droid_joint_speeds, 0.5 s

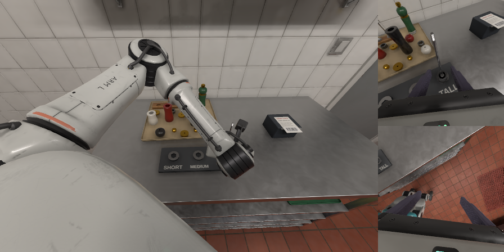R joints -21 126 41 98 -55 98 -150, 396 -351 324, 0 0 -100, 0 -100 0, 128. L joints 101 18 -119 121 49 -89 -50, 488 118 80, 66 23 -71, 34 -94 0, 63. Torso joints 390. Base. Head 36 43. Camera 137 48 504, 59 43 -68, 59 -81 0

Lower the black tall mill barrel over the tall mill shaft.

[0.00, 0.00, 0.00, 0.00, 0.00, 0.00, 0.00, 0.00, 0.44, 0.16, 0.37, 0.08, 0.54, -0.10, -0.34, 0.50, 0.000, 0.000, 0.000, 0.000, 0.00, 0.00]
